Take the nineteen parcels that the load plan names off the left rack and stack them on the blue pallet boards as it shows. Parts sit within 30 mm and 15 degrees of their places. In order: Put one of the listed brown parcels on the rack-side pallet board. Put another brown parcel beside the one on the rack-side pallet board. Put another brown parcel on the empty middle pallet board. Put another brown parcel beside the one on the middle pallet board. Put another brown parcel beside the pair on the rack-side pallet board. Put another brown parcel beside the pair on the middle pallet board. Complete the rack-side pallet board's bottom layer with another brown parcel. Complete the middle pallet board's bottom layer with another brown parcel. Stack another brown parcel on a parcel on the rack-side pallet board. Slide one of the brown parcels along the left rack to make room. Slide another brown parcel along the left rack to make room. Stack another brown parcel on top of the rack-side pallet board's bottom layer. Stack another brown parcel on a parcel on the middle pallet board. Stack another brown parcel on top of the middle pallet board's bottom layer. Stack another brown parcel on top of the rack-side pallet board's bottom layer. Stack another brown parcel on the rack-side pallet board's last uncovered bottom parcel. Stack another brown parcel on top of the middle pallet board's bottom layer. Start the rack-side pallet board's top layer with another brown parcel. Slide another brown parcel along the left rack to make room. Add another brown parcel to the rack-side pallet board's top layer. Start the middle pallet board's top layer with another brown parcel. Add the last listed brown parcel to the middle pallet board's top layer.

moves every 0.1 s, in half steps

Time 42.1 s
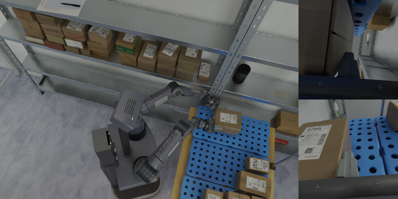C561 R652927422594533493490507401000e560849388 L665927462586535463538505592000e553860467

R499494494 L494496481497502501500
R499492487 L496494492500498500500
R496492481 L496494502500496500500
L496494502500496500500
R497500491
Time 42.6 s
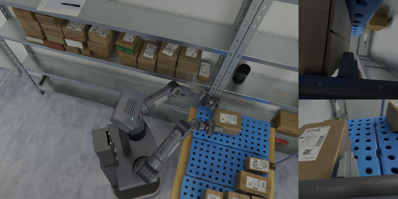C561 R651926419594534495492508401000e560845387 L665927462587535466535505594000e553859468

hold
hold
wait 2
R501498496 L499496497
hold
L498496496
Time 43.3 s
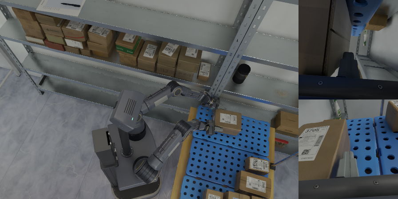C561 R651927418594534495492508401000e561845387 L665927462587535466535505594000e553858468

L498496496
hold
hold
L498498503
L494498508
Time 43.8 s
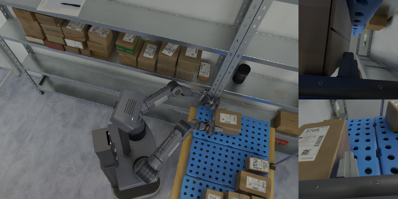C561 R651927418594534495492508401000e561845387 L665927462587535466535505594000e553858467

L467494516
L437488518
L419484520
L418486517
L418488517
